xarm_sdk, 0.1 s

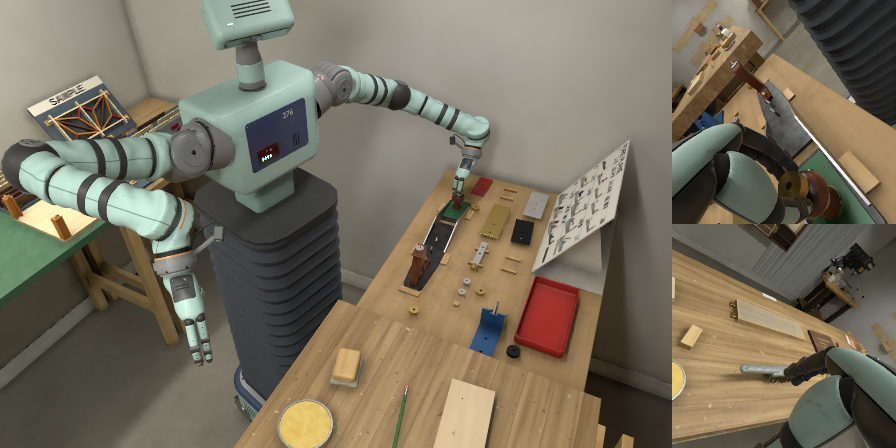R 397 -465 420, 0 0 -100, 87 -50 0, 81, tips 13 -10 103, 18 89 104, 3 90 105. L 263 565 84, -1 0 -100, -31 95 1, 24, tips 13 -19 105, 20 -55 105, 6 -57 105. Base. Camera 946 -677 1081, -55 54 -63, 72 69 -5
right.set_servo_cartesian([396.8, -464.5, 420.5, 179.9, -0.3, 60.2])
right.set_gripper_position(850)
right.move_thumb(12.6, -10.3, 103.3)
right.move_index(17.8, 89.0, 104.3)
right.move_middle(3.4, 89.6, 105.3)
left.set_servo_cartesian([263.3, 565.5, 83.8, 179.7, -0.6, -161.8])
left.set_gripper_position(252)
left.move_thumb(13.1, -19.5, 104.8)
left.move_index(20.0, -55.3, 105.3)
left.move_middle(5.7, -56.6, 105.1)
base.move(0.0, 0.0, 0.0)

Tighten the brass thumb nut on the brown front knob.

right.set_servo_cartesian([395.8, -464.9, 420.6, 180.0, -0.3, 60.2])
left.set_servo_cartesian([262.6, 566.3, 85.4, 180.3, 0.3, -145.8])
left.set_gripper_position(201)
left.move_thumb(12.8, -20.4, 104.7)
left.move_index(20.0, -50.3, 105.3)
left.move_middle(5.7, -51.6, 105.1)
